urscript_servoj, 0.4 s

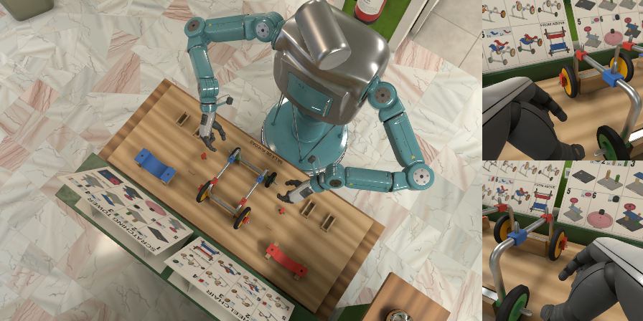R joints 46 60 -39 126 54 -53 66, 512 -172 109, 5 58 -82, 100 0 6, 26, tips 15 18 125, 15 76 126, 6 43 74. L joints 77 62 -75 124 52 -46 84, 517 136 109, 0 -59 -81, -100 -1 0, 25, tips 15 -18 125, 15 -73 126, 6 -44 74. Torso joints 210. Base. Camera 989 269 1808, -26 -18 -95, -59 81 1
servoj([0.8030, 1.0496, -0.6766, 2.1950, 0.9418, -0.9254, 1.1466]) # right
rq_move(185) # right
set_thumb([0.015, 0.018, 0.125]) # right
set_index([0.015, 0.076, 0.126]) # right
set_middle([0.006, 0.043, 0.074]) # right
servoj([1.3462, 1.0739, -1.3061, 2.1653, 0.8995, -0.8008, 1.4614]) # left
rq_move(187) # left
set_thumb([0.015, -0.018, 0.125]) # left
set_index([0.015, -0.073, 0.126]) # left
set_middle([0.006, -0.044, 0.074]) # left
set_torso([0.210])
set_base([0.000, 0.000, 0.0000])

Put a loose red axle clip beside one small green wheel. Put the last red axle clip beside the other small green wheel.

servoj([0.8757, 1.0446, -0.6867, 2.0631, 1.0786, -0.9617, 1.0188]) # right
rq_move(218) # right
set_thumb([0.015, 0.029, 0.123]) # right
set_index([0.016, 0.063, 0.124]) # right
set_middle([0.006, 0.043, 0.072]) # right
servoj([1.3858, 1.0860, -1.3147, 2.0687, 1.0202, -0.7870, 1.2989]) # left
rq_move(210) # left
set_thumb([0.015, -0.025, 0.124]) # left
set_index([0.015, -0.066, 0.124]) # left
set_middle([0.005, -0.044, 0.074]) # left
